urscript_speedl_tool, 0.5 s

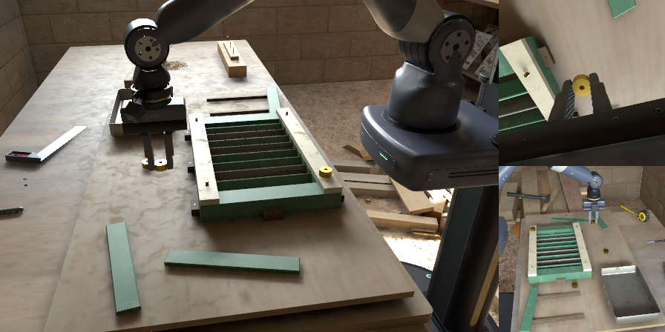R -169 395 731, 1 100 0, -99 1 -15, 23. Base. Camera 520, 0 48 88, 100 0 0

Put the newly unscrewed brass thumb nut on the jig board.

speedl(in_tool([-0.013, 0.072, 0.122, 0.01, 0.00, 1.90]), a=5)
rq_move(255)
set_base([0.000, 0.000, 0.000])
